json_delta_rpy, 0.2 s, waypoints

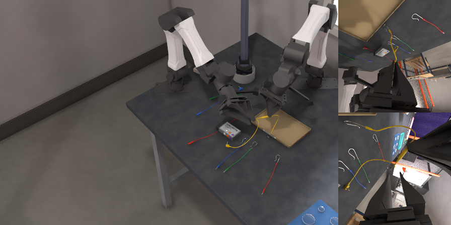R 401 1 133, 87 39 -31, 7 51 86, 26. L 385 74 148, 13 -55 -83, 96 -12 24, 4. Camera 1558 -123 1343, -70 -11 -70, -6 99 -9

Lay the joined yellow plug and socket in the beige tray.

{"right": {"position": {"x": 11.7, "y": -14.5, "z": -0.1}, "rotation": {"roll": -24.5, "pitch": -1.2, "yaw": 7.1}}, "left": {"position": {"x": -16.0, "y": 10.7, "z": -27.4}, "rotation": {"roll": -5.1, "pitch": 10.2, "yaw": -20.7}, "grip": 0.00}}
